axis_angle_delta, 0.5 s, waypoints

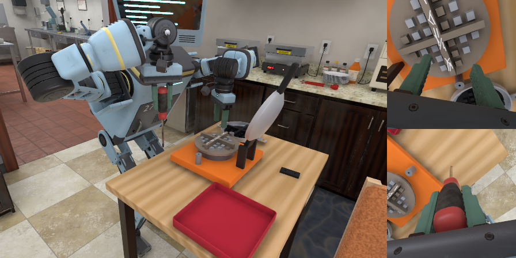R 391 -265 275, 1 0 -100, -53 -85 -1, 29. L 451 -4 158, 0 -1 -100, -84 54 0, 56. Base. Camera 877 -756 520, -54 73 -42, 79 61 5

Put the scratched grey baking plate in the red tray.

right position: 0.0 0.0 0.1; gripper: 0.0
left position: 1.4 -2.8 -2.4; rotation: 0.00 0.01 -1.00 12.6
base: 0.0 0.0 0.0
